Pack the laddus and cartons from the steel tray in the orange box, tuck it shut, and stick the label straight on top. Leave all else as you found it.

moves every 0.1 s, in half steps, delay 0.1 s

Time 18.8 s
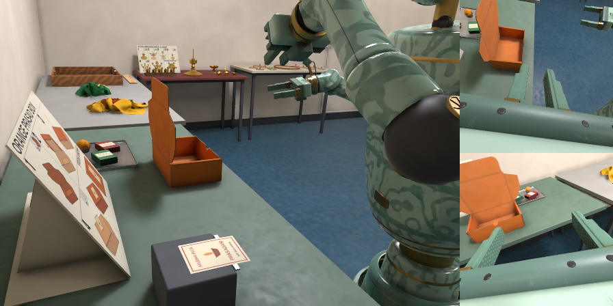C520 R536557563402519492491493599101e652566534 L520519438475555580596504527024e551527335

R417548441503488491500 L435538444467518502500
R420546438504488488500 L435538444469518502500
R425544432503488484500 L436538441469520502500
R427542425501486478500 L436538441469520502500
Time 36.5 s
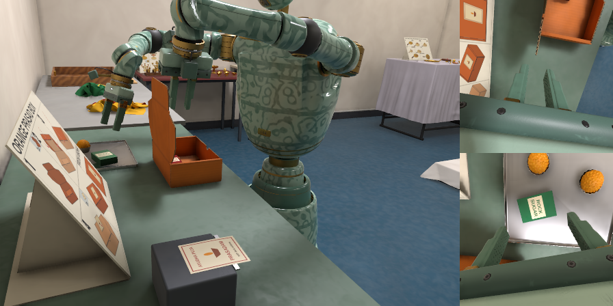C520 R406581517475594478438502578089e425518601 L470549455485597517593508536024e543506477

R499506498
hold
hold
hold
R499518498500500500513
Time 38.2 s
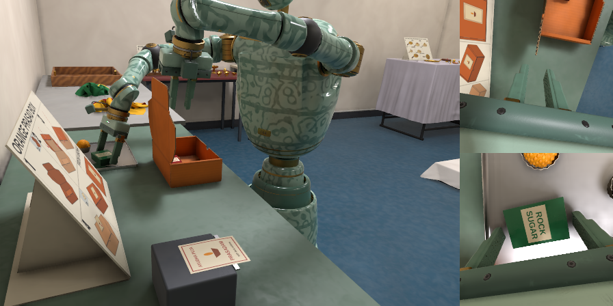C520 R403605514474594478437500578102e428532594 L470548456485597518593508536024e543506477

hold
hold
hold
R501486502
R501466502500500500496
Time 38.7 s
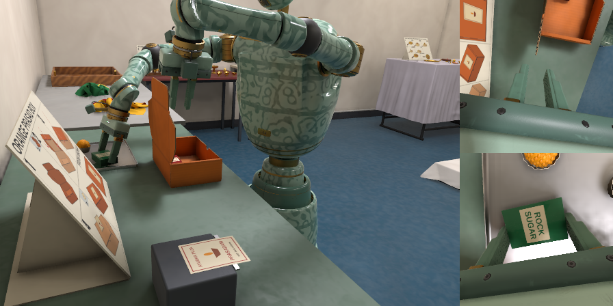C520 R403605513474594478437500578080e428532594 L470548456485597518593508536024e543506477

R503450516497498497500
R507450542495496491500
R516456573496496487500
R527466601496494482500
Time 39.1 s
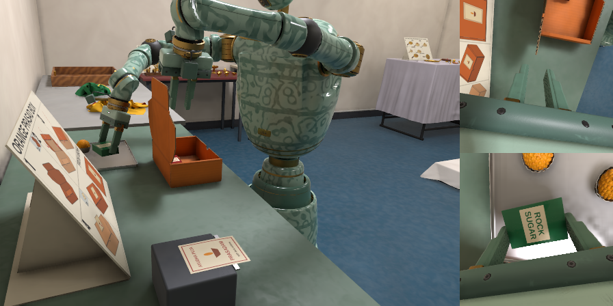C520 R404597517476594476436503577080e425527600 L470549455485597518593508536024e543506477

R544472614499494484500
R565478613503496489500
R586478594506498492500
R603480569508500493500e506482551
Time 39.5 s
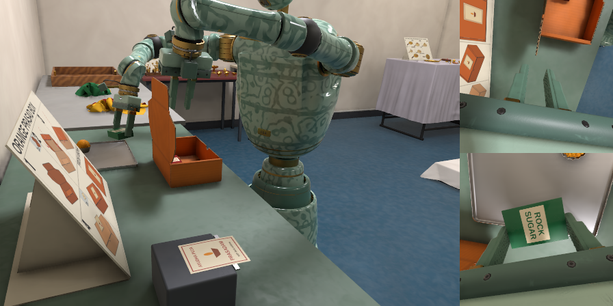C520 R412591539486595474434510574080e423524624 L470548456485597518593508536024e543506477

R614476534509502497500
R620474500510506499500
R616472468509512503500
R607472441506516506500
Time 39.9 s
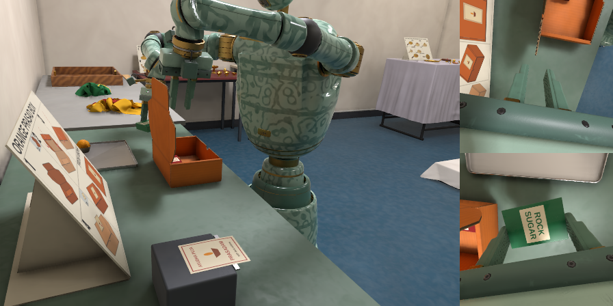C520 R434586547487597479435508576080e424521628 L470548456485597518593508536024e543506477

R598478421503518509500
R591484411499520511500e524482349
R586496409497522511500e541488350
R580510410497522511500
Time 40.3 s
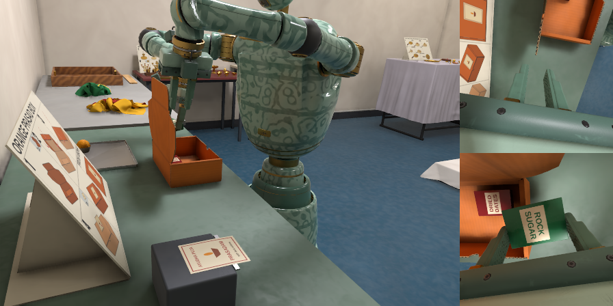C520 R455582532479597484446502584080e426517599 L470549456485597518593508536024e543506477

R568520427497520509500
R550522448496516506500
R530518469496510501500
hold
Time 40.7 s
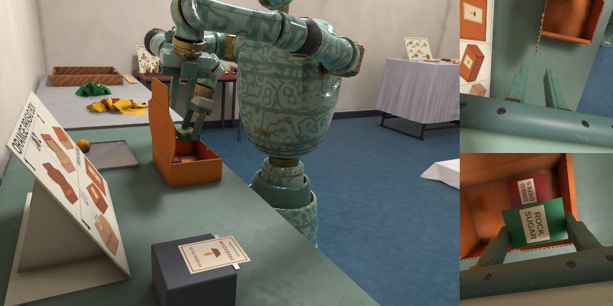C520 R470585516470595487459500591080e436519575 L470549455485597518593508536024e543506477

R504500499500500500500
hold
hold
R498518501
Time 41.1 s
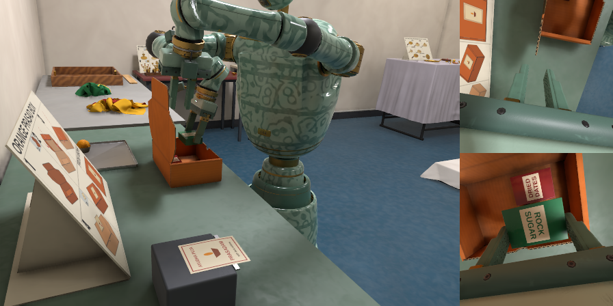C520 R472586515470595487460500592080e438520573 L470548456485597517593508536024e543506477

R496540501
R496556501
R499560503
R501556502
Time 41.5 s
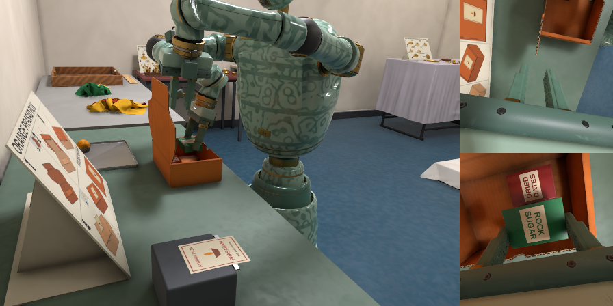C520 R471593515470595487460500592080e438524572 L470548456485597518593508536024e543506477

R503548501
R503536501
R501524502
R501510502
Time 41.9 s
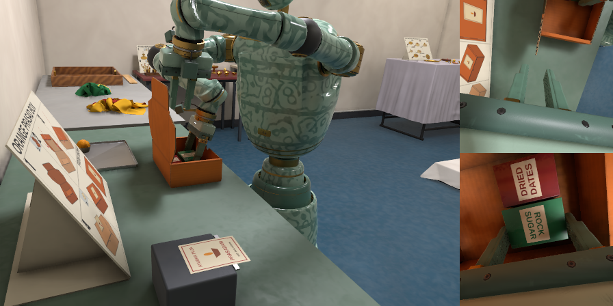C520 R471604515470595487460500592080e439531572 L470548456485597518593508536024e543506477

hold
hold
hold
R502500499500500500510
R502500499500500500509
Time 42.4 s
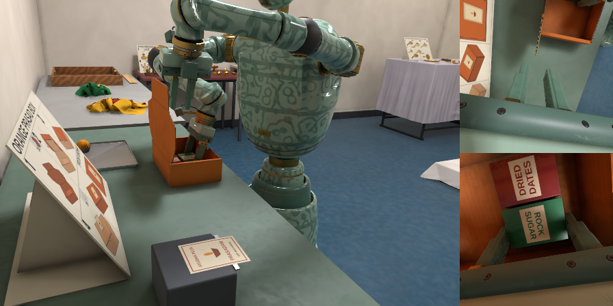C520 R471605515470594487460500592080e439532572 L470548456485597518593508536024e543506477

hold
R501498502
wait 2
R500494500
R500476500
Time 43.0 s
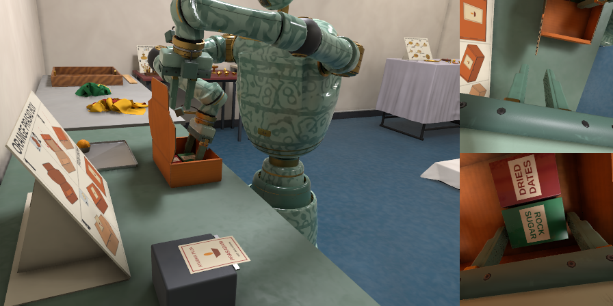C520 R471605515470594487460500592089e439532572 L470548456485597518593508536024e543506477

R498454501
R494424500500494500500
R484404501500488500500
R466392513497482499500
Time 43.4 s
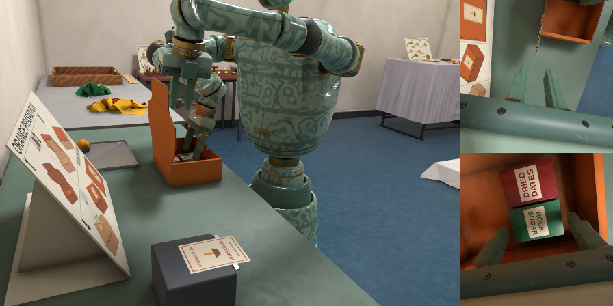C520 R470596515470594486459500591089e438526573 L470548456485597518593508536024e543506477

R451392531497480497500
R439398545496480495500
R432406554496480495500
R425414559494480494500
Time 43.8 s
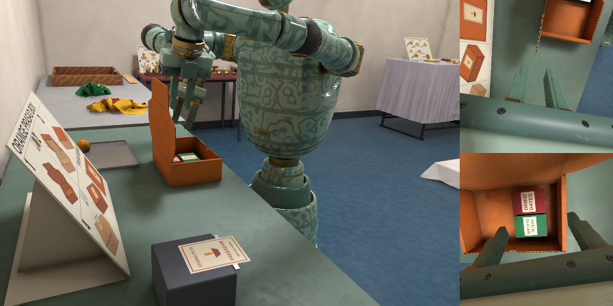C520 R461574520474595480447504584089e430513587 L470548456485597518593508536024e543506477

R418424559492482494500
R408432554490484495500
R400440541491488497500
R395462520491492499500
